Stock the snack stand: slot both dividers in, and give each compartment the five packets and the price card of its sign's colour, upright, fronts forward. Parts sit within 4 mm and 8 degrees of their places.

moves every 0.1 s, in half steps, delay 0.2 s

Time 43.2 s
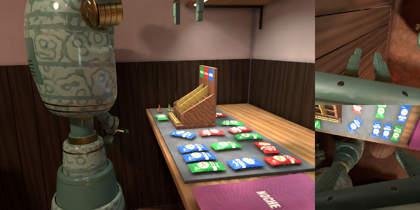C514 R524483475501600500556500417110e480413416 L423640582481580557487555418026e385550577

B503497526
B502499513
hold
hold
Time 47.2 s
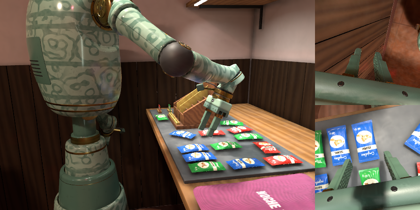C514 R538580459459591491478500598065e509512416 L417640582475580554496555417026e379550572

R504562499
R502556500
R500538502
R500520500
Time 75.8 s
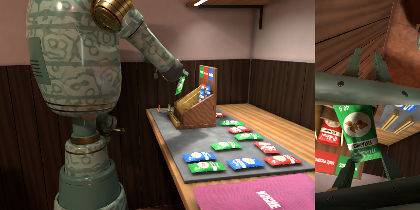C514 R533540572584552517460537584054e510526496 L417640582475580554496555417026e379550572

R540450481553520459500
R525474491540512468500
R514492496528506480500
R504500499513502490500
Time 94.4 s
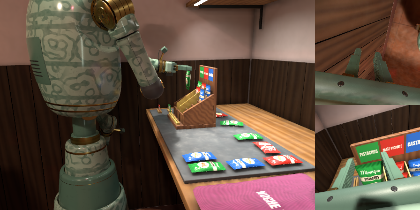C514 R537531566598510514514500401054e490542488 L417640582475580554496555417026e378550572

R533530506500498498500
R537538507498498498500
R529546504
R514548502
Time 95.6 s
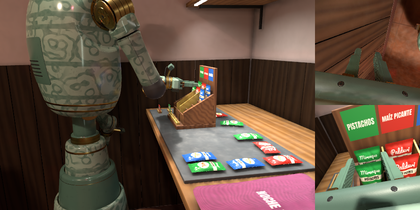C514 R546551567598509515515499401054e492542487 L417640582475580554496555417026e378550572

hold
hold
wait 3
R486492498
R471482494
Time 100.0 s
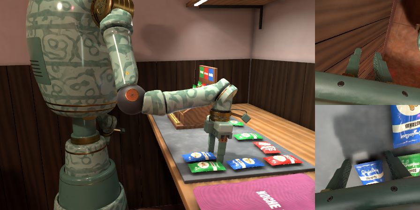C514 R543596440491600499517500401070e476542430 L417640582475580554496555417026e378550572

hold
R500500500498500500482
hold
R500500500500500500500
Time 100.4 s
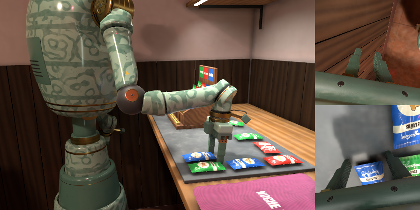C514 R543596441492600499517500401070e476542430 L417640582475580555496555417026e378550572

hold
hold
hold
R501486506499500494500
R500472516500500488500
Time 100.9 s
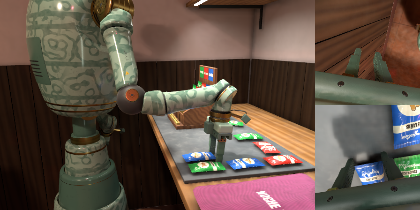C514 R543596441491600498517500401054e476542430 L417640582475580554496555417026e378550572

R502454542497500478500e471510512
R501442570494500471500e467516525
R502436595491500465500e470520536
R500434609489500461500
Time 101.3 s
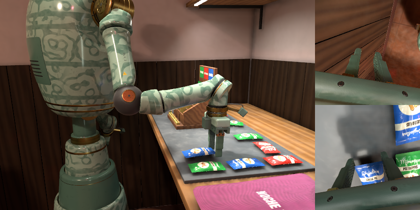C514 R544591445500600497517498401054e473543431 L417640582475580555496555417026e378550572

R499436615486500457500
R497434617484498456500
R497434615482496452500
R493430614481496448500
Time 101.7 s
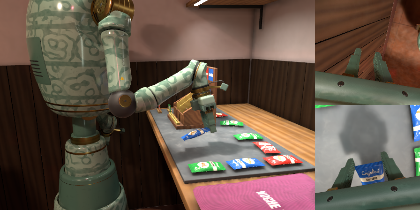C514 R544578466527596489515485402054e467547439 L417640582475580555496555417026e379550572

R490426610485494446500e514506532
R486422611490492443500e524504529
R483420613503490443500e529502522
R479420616517486443500
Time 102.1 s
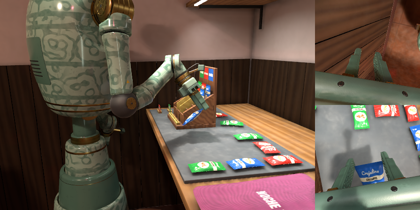C514 R542563490560577479509468406054e468550449 L417640582475580554496555417026e379550572

R479422614533482445500
R479424614543480446500e545494506
R483434599544478450500e551490501
R488448580538480453500e550488495
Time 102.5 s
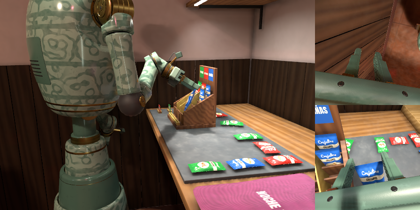C514 R539549510585552488504471404054e474550454 L417640582475580554496555417026e379550572

R494470549525486462500e539488489
R499486524514492472500
R503496508506496485500
hold
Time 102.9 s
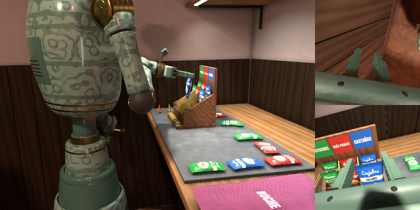C514 R535536530598517513513498401054e483548454 L417640582475580554496555417026e379550572

hold
hold
R510512499
R520524501498500500500
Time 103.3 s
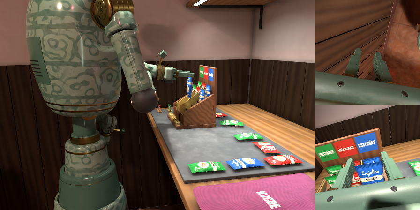C514 R535535531598510515515500401054e485547453 L417640582475580554496555417026e379550572

R531534504
R535540504498500500500
R527546503
R514548500498500500500e508498497
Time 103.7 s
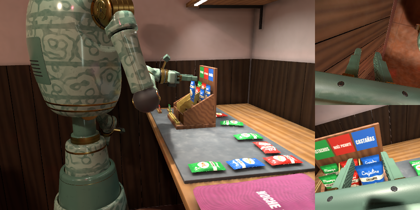C514 R540540532598510515515499401054e486547453 L417640582475580554496555417026e379550572

R504550499e502500498
R500548500e498500498
R498544500
R498534498500500500500
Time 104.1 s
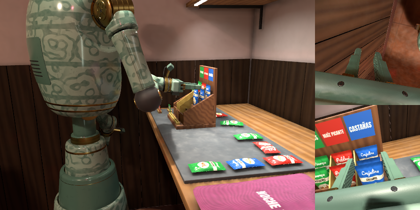C514 R543549532599510514514498401054e487546452 L417640582475580554496555417026e378550572

R498520500
hold
hold
hold
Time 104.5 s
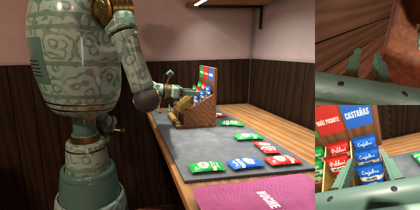C514 R543556532599509514514498401054e486546452 L417640582475580554496555417026e379550572

R498504502
hold
hold
R500500500500500500500
hold
hold
hold
R500500500500500500500
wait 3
R500500500500500500504
hold
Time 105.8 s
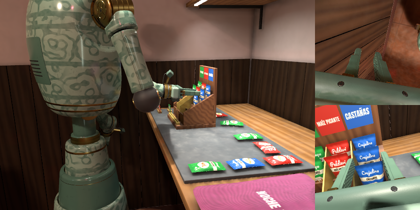C514 R543556532599508514514498401054e486546452 L417640582475580554496555417026e379550572

hold
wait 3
R486492498500500502500
R471486496501500504500
R461482491499500508500
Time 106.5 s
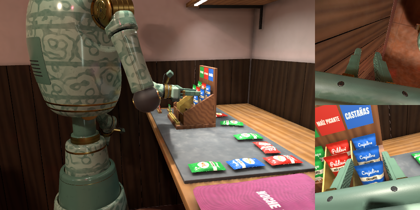C514 R543556532599508514514498401058e486546452 L417640582475580554496555417026e379550572

R459484483498502512500
R469502464494504529500
R480526438488506550500e467500462
R492548408483508567500e465494450
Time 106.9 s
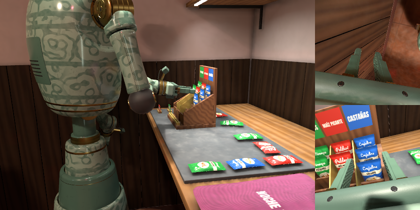C514 R536553530598514514514498401058e482547450 L417640582475580554496555417026e379550572

R500562389477508574500e465492448
R504566378475506574500e469490450
R510564374473504570500e478488458
R516558373470498566500e493484463
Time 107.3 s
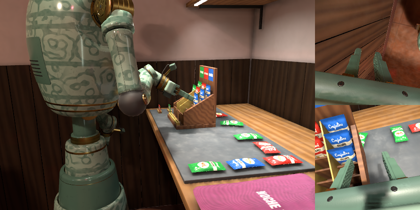C514 R533562513583555505511492401058e474547441 L417640582475580554496555417026e379550572

R520552374472494560500e507482465
R523546370475492558500e519478459
R525538368481490557500e528474456
R525528370487492554500e534466453
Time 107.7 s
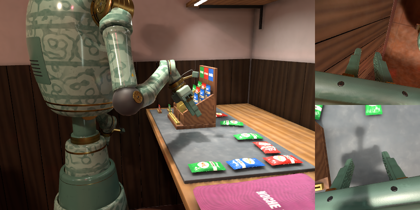C514 R536574487549587492519480404058e473543431 L417640582475580554496555417026e379550572

R521522370493496553500e536462455
R515514371499504553500
R511506371503512552500
R507498372505520554500
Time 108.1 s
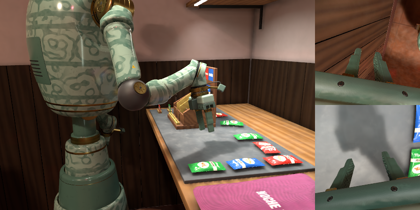C514 R541580460513598485532481407058e479536422 L417640582475580554496555417026e379550572

R502494379505526556500
R499494397501526556500
R495496418499524553500e579432490
R495500446497518541500
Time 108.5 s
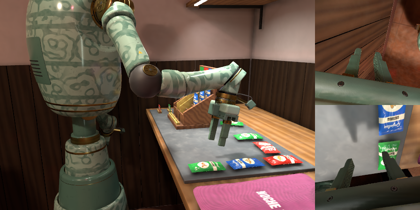C514 R543581434473596489525496403058e490524413 L417640582475580555496555417026e379550572

R494502472495510527500
R495502493496504515500
R498500498
R500500500500500500500
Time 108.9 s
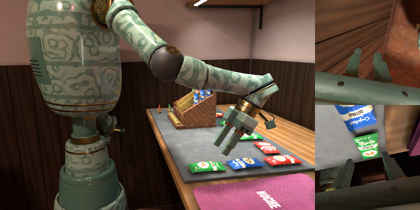C514 R542580421445583494512501401058e503515413 L417640582475580555496555417026e379550572

hold
hold
R500514502500500500517
R504528501
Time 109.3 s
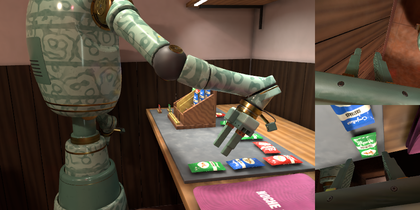C514 R542580421443582494512500401058e505514414 L417640582475580555496555417026e379550572

R508548501
R510558501500498498500
R506554501
R502538502
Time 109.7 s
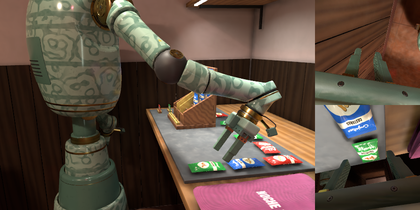C514 R543586421443582494511501401075e506518418 L417640582475580554496555417026e379550572

R500520500
hold
hold
hold
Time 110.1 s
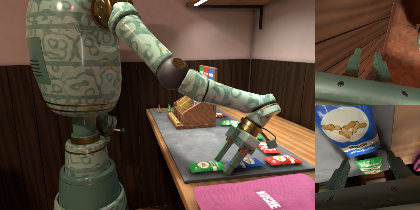C514 R543594421443582493512501401075e507523425 L417640582475580554496555417026e379550572

hold
R500500500498500500477
hold
R500500500500500500500
hold
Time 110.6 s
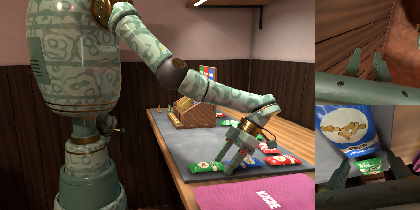C514 R543595421443582493512500401060e507523425 L417640582475580555496555417026e379550572

hold
hold
R501484506501500494500
R502470516500498488500
R501456540501494480500
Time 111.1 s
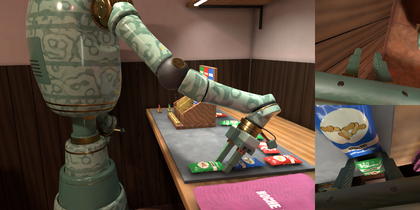C514 R543595421443582493512500401054e507523425 L417640582475580554496555417026e379550572

R499450569502492471500
R497448599505490465500
R494454620505488463500e467504480
R489458633507490463500e478516499
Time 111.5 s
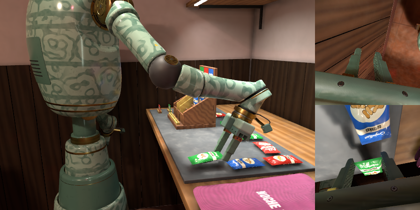C514 R544587429456589491516498401054e500520416 L417640582475580555496555417026e379550572

R486462637509492464500e487522512
R480466638512494468500e497526523
R474468641514496470500e502532534
R472466639517498474500e503534542
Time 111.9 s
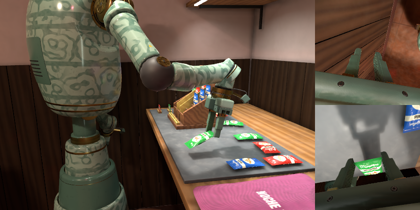C514 R543578455482598492523497403054e496522414 L417640582475580555496555417026e379550572

R466466642521500475500e505538552
R464464638523504477500e504542560
R462464638523506479500e501546570
R464460638523506479500e499546583
